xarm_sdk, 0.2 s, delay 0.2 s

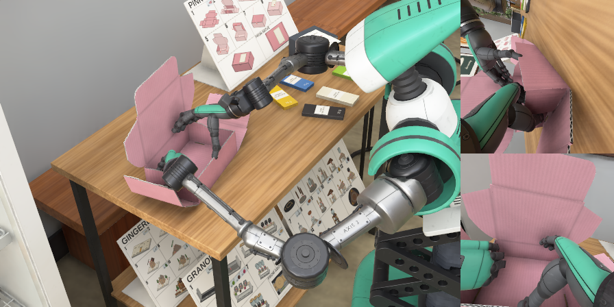R 663 57 80, 35 36 -87, 88 -45 16, 96, tips 17 -22 117, 21 115 119, 4 116 120, -12 116 116, -28 113 96. L 705 166 28, 62 -15 -77, 20 98 -3, 0, tips 14 -39 124, 21 -53 125, 4 -52 125, -12 -51 121, -27 -50 110. Base. Camera 213 1254 1040, 22 -75 -62, -97 -24 -6
right.set_servo_cartesian([662.9, 56.8, 80.5, 169.3, -27.9, 67.9])
right.set_gripper_position(850)
right.move_thumb(17.4, -22.5, 117.3)
right.move_index(21.1, 115.2, 119.3)
right.move_middle(4.0, 116.4, 119.8)
right.move_ring(-12.3, 116.2, 116.0)
right.move_little(-28.2, 113.1, 95.7)
left.set_servo_cartesian([704.8, 166.4, 27.7, -178.0, 39.7, 169.8])
left.set_gripper_position(0)
left.move_thumb(14.4, -38.7, 124.0)
left.move_index(20.7, -53.4, 125.1)
left.move_middle(4.1, -52.5, 124.6)
left.move_ring(-12.1, -50.9, 121.3)
left.move_little(-27.4, -50.4, 109.6)
base.move(0.0, 0.0, 0.0)

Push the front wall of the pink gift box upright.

right.set_servo_cartesian([665.8, 56.0, 75.8, 168.6, -27.6, 67.6])
right.move_thumb(17.2, -17.8, 118.9)
right.move_index(21.1, 115.7, 119.1)
right.move_middle(3.9, 115.8, 119.2)
right.move_ring(-12.2, 116.2, 116.0)
right.move_little(-28.1, 113.2, 95.7)
left.set_servo_cartesian([706.0, 170.5, 25.4, -177.8, 43.9, 170.3])
left.move_thumb(18.0, -47.3, 121.2)
left.move_index(20.7, -48.5, 123.5)
left.move_middle(4.2, -50.6, 123.9)
left.move_ring(-12.6, -50.5, 120.7)
left.move_little(-27.3, -50.1, 109.5)
base.move(0.1, 0.1, 0.0)
